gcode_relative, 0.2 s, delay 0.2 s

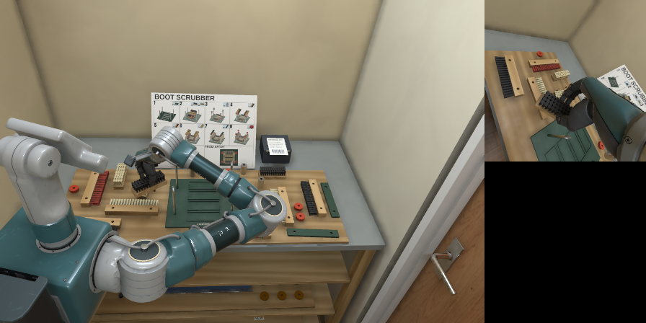R 453 -2 201, -1 0 -100, 62 79 0, 27, tips 15 25 124, 23 67 126, 6 67 125, -10 43 56, -22 42 51. Base. Camera -327 -400 996, 76 10 -64, 19 -98 7

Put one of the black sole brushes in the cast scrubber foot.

G91 G1 X46.8 Y-20.6 Z9.6 A0.2 B0.4 C-7.0 S12.5
